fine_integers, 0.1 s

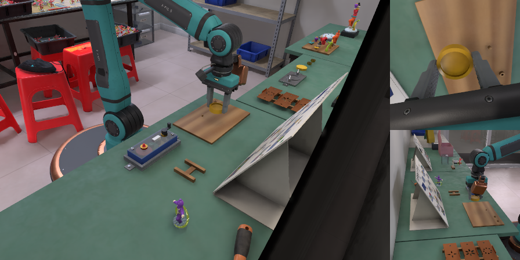R 490 -86 88, 0 0 -100, -95 32 0, 51. Camera 668 -917 570, -24 79 -57, 94 33 6
48979,-8644,8821,-18335,25452,-5,5101

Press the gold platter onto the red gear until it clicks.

46121,-13096,11327,-18354,25487,0,4115
